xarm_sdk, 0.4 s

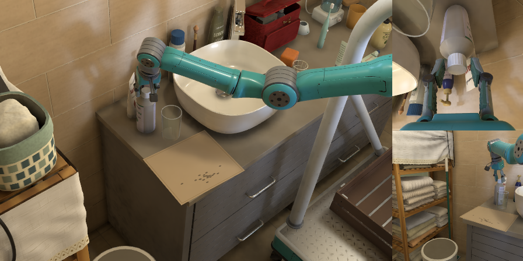R 748 -717 179, -14 -31 -94, 90 -43 0, 45. Camera 1556 333 1340, -50 -49 -71, -75 66 7
arm.set_servo_cartesian([747.5, -717.0, 178.5, 179.9, 19.9, 64.6])
arm.set_gripper_position(396)

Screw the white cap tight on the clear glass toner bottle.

arm.set_servo_cartesian([747.4, -717.3, 183.9, 179.8, 19.7, 64.6])
arm.set_gripper_position(407)
